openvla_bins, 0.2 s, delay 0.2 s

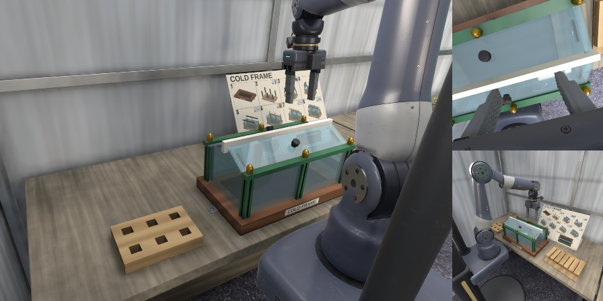R 200 -144 821, -1 93 37, 85 -19 49, 70. Base. Camera 504, 6 -89 -46

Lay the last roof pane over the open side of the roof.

153 120 126 130 127 130 162 128 128 128
